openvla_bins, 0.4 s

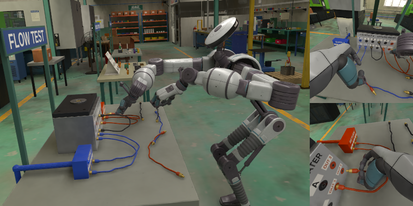R -246 82 1872, -57 82 -2, -1 1 100, 0, tips 26 46 134, 31 66 136, 9 56 78. L 31 18 1598, -20 67 71, 89 -18 42, 10, tips 24 -37 133, 26 -79 135, 9 -54 93. Base. Camera 667, -5 -96 -28

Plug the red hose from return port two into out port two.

115 145 132 128 130 129 1 128 131 126 128 126 126 128 128 128 128 128 128 128 128 128 22 128 128 128 128 128 128 128 128 128 128 128 128
